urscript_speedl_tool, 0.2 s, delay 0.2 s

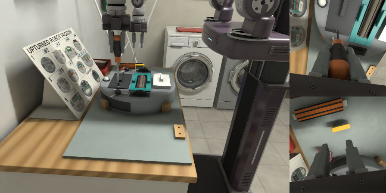R -30 267 1129, 0 100 0, 100 0 -5, 32. L -97 199 769, -1 100 0, 100 1 2, 30. Base. Camera 436, 1 46 89, 100 -3 0

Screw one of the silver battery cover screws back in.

speedl(in_tool([0.000, 0.000, 0.000, 0.00, 0.00, 0.00]), a=5) # right
rq_move(168) # right
speedl(in_tool([0.000, 0.004, 0.000, 0.00, 0.00, 2.18]), a=5) # left
rq_move(199) # left
set_base([0.000, 0.000, 0.00])
